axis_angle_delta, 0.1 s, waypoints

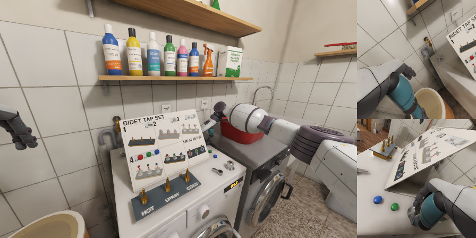R 827 -493 28, -1 1 -100, 26 97 1, 24, tips 22 34 153, 30 79 154, 6 77 154. L 642 223 262, 0 0 -100, -100 0 0, 119, tips 22 14 152, 30 -130 154, 6 -130 154. Base. Head -25 18. Camera 259 -39 433, 86 -40 -31, -42 -91 0

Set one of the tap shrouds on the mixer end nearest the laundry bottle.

right position: 0.0 0.0 0.1; gripper: 0.8; thumb: 0.1 1.7 -0.4; index: 0.0 -1.0 -0.3; middle: 0.0 -0.4 -0.2
